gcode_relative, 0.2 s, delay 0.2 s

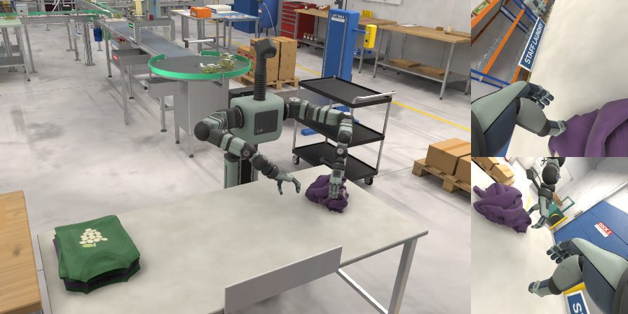R 550 -135 972, 12 22 -97, 44 86 26, 60, tips 12 3 105, 18 76 106, 3 75 105, -11 76 102. L 562 115 900, 0 1 -100, -70 71 1, 45, tips 13 -11 104, 18 -68 105, 3 -68 105, -10 -69 102. Base. Camera 1874 -1167 1925, -79 44 -43, 48 88 2

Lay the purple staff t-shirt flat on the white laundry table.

T1 G91 G1 X-0.3 Y0.0 Z0.3 A0.0 B0.0 C0.0 S59.9
T2 G91 G1 X5.4 Y-5.1 Z-12.4 A3.5 B3.8 C-0.1 S44.9
